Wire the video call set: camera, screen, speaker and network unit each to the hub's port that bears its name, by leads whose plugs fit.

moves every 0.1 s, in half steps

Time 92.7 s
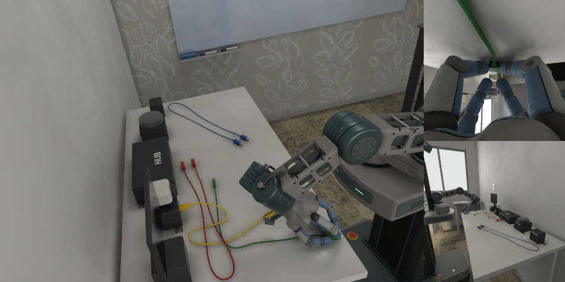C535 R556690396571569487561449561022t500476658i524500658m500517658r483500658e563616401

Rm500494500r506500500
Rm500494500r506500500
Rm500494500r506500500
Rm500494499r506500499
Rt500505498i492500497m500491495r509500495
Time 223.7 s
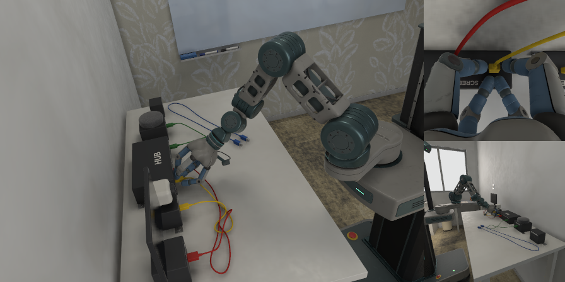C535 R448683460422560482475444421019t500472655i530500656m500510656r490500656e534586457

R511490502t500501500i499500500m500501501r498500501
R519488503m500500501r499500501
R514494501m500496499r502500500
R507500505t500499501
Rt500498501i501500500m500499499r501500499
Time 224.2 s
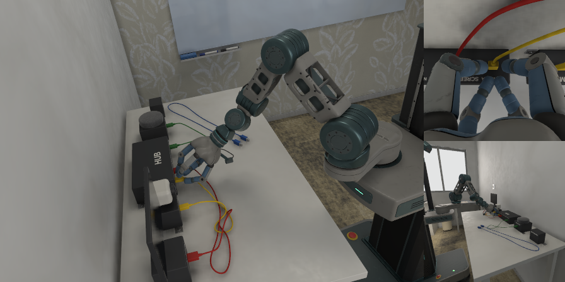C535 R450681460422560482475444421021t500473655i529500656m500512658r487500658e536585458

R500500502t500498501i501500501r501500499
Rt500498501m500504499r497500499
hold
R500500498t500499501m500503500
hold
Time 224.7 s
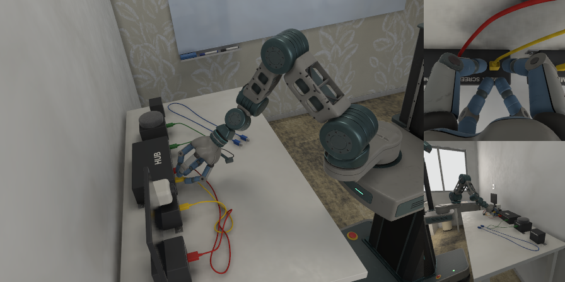C535 R451681460422560482475443421026t500470657i530500657m500515657r485500657e536585458

hold
hold
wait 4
R511504502504502487500
R521508504506504475500
R527508505504504479500
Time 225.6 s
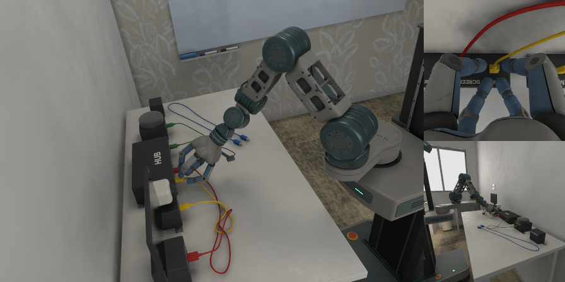C535 R452682461425565483471446421027t500470657i530500657m500516657r484500657e537582455

R528512509
R519520507
R509526503
R496518499
R489508498
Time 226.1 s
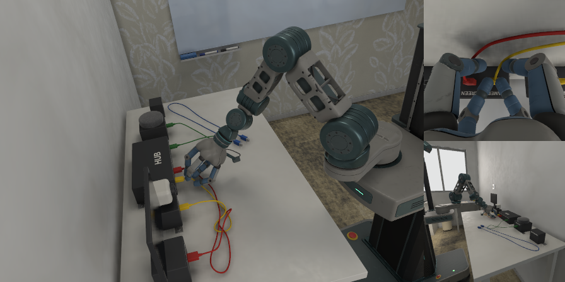C535 R457687462430570485467449420027t500470657i530500657m500516657r484500657e537583456

R485502495
R481500493
R474498492m500502501r498500501
R468498492m500505502r494500503
R470500491m500509504r491500505
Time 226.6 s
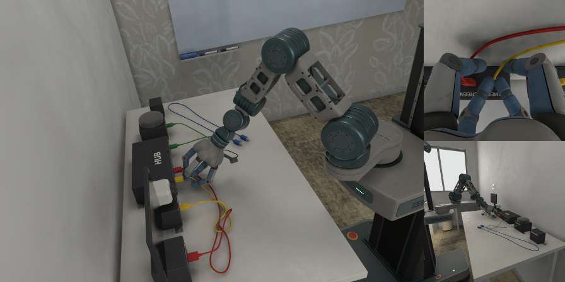C535 R455687461430570485466450421023t500470657i530500657m500512655r488500655e535583455

Rm500513506r488500506
R470502491r487500506
Rm500514506r486500506
hold
R470502491
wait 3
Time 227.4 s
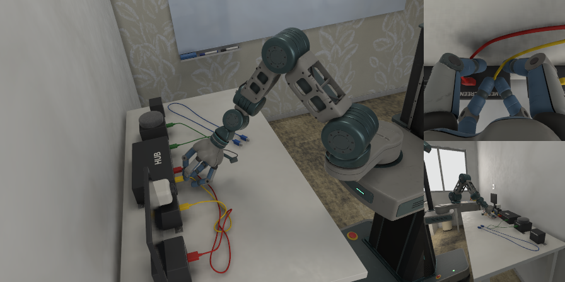C535 R455687461430570486466450421024t500470657i530500657m500512655r488500655e535583455

hold
hold
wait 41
R488482492t500503500i497500500m500517502r483500502
R507456495m500520503r480500503
R524418496m500522503r478500503
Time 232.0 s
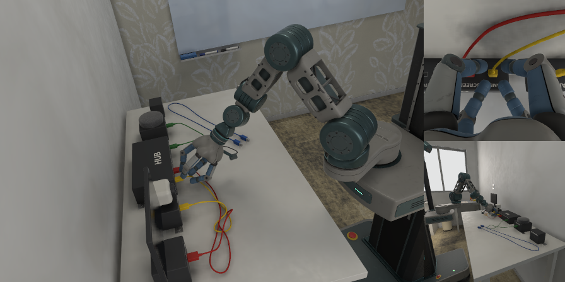C535 R456680460430570485467450420035t500472657i528500657m500526657r474500657e538580453

R543400504m500508501r492500501
R555408512m500499500r501500500
R560434518m500495500r505500500
R552456517
R537472512
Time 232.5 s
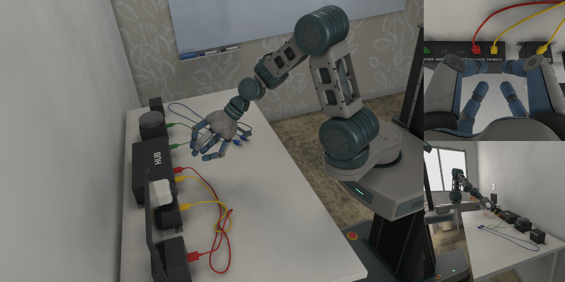C535 R469661464429569486467450420036t500473657i527500657m500528658r472500658e555569445

R519486505
hold
hold
hold
B499500498
B496500491
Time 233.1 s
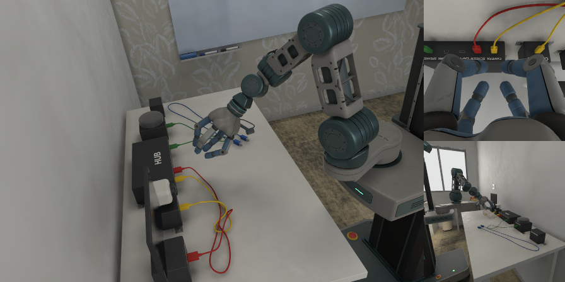C535 R471660464430570485467449420036t500473657i527500657m500527658r473500658e557568444

B492500481
B487500470
R500500502 B483501461
B479501452
R501500504 B476501446
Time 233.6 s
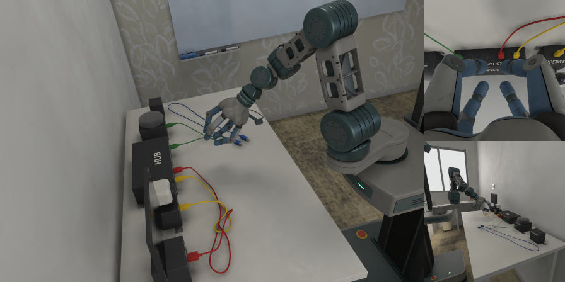C535 R478661481429570493459450424036t500473657i527500657m500527658r473500658e563569453

B473502440
B470502433
B468502429
B467502426
B465503422
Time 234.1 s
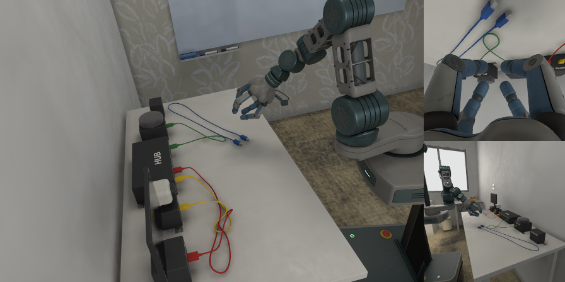C535 R505661519429570511441449437036t500473657i527500657m500527658r473500658e580569471

B465503421
B465503423
R500500500 B465503425
B466503427
B468502430
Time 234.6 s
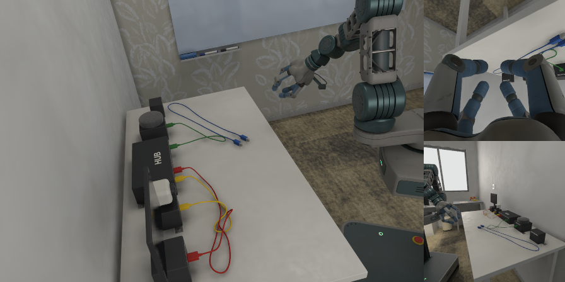C535 R552661556436570533424449460036t500473657i527500657m500527658r473500658e605569485

B471502436
R498500498 B474502441
B476502447
R498500498 B479502456
B483501465
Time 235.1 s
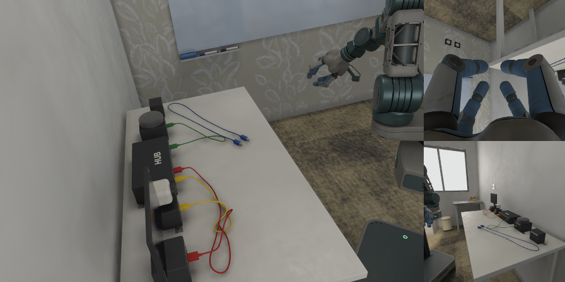C535 R590660571445569547417449478036t500473657i527500657m500527658r473500658e626569490

B488501474
B492501481
R498500500 B497501489
R498500498 B503501492
B513501484
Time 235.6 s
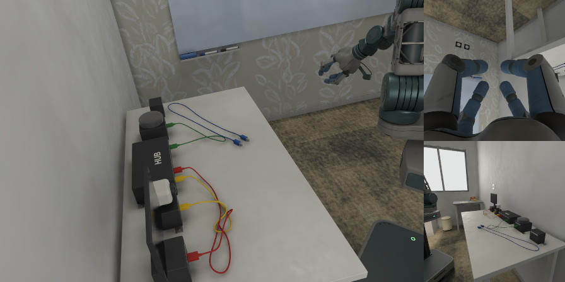C535 R599660573448569550416449483036t500473657i527500657m500527658r473500658e630569491

B524500468
R501502504 B535499450
B544498439
B550497432
R500502502 B555496426
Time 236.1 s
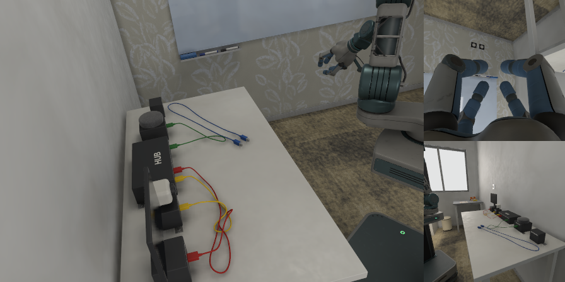C535 R606660598457569558414449497036t500473657i527500657m500527658r473500658e623568511

B559495423
B560495424
B558495427
B554496433
B548496441
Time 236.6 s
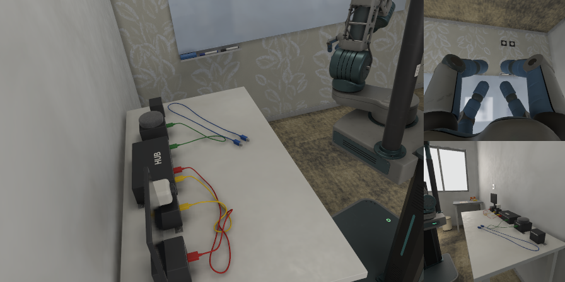C535 R627661634475570567416449521036t500473657i527500657m500527658r473500658e620569546

B540497452
R500498498 B530498465
B519498479
B508498491
R498498498 B503498503
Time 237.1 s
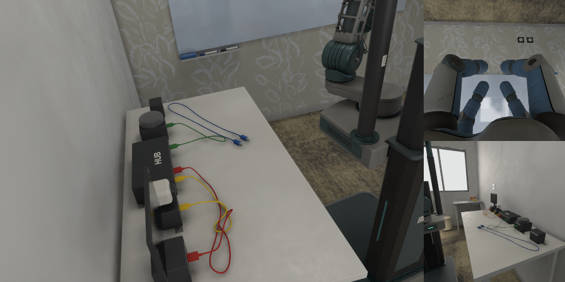C535 R639661648483570570420449531036t500473657i527500657m500527658r473500658e621569561

B503499513
B505499522
B507499530
B510499537
R498500500 B512499545
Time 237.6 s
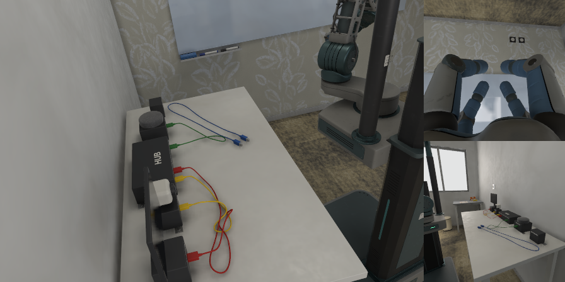C535 R628660650478569569418449525036t500473657i527500657m500527658r473500658e614568563

B514499553
R498500498 B515500561
B517500568
B519500574
R498500500 B520500579
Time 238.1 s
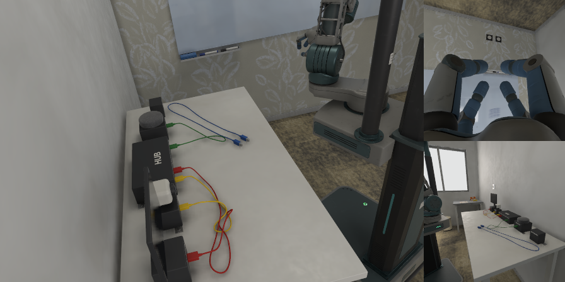C535 R589660652463570562414449506036t500473657i527500657m500527658r473500658e598568564

B521501584
B522501587
B522501588
B522501589
B522502590
